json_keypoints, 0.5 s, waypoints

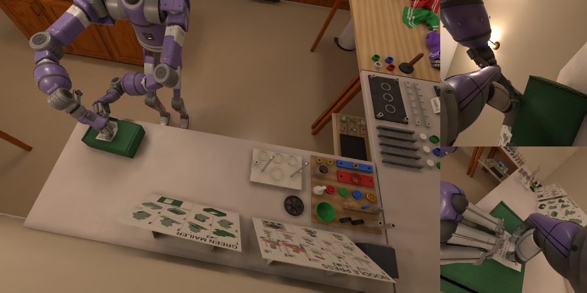R 628 -87 916, 16 -1 -99, 17 99 2, 24, tips 15 27 125, 21 65 126, 4 67 125, -13 67 121. L 570 -110 926, 90 29 -33, -44 50 -75, 0, tips 17 -38 124, 21 -54 125, 4 -52 125, -12 -48 121. Base. Camera 1060 448 1826, -42 1 -91, -9 99 5
{"right": {"points": [608.1, -86.0, 1034.2, 623.8, -108.9, 915.4, 631.3, -65.3, 916.2], "thumb": [14.9, 26.8, 124.8], "index": [21.2, 65.3, 125.7], "middle": [3.8, 66.8, 125.3], "ring": [-12.5, 66.8, 121.4]}, "left": {"points": [462.2, -144.0, 965.6, 565.7, -104.7, 918.1, 574.4, -114.7, 933.1], "thumb": [17.4, -38.3, 124.2], "index": [20.8, -54.5, 124.9], "middle": [4.4, -51.8, 124.7], "ring": [-12.5, -48.3, 121.3]}, "base": [0.0, 0.0, 0.000]}

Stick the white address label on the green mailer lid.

{"right": {"points": [608.4, -86.3, 1024.9, 623.4, -110.7, 906.1, 631.0, -65.7, 906.6], "thumb": [15.5, 28.0, 125.2], "index": [21.8, 69.1, 126.7], "middle": [3.9, 66.6, 124.2], "ring": [-12.6, 66.7, 121.4]}, "left": {"points": [462.5, -144.0, 967.3, 561.9, -100.4, 912.8, 578.2, -118.9, 940.4], "thumb": [13.8, -29.0, 123.9], "index": [20.8, -61.4, 124.8], "middle": [4.4, -62.3, 124.7], "ring": [-12.4, -62.6, 121.2]}, "base": [-0.1, -0.3, 0.000]}
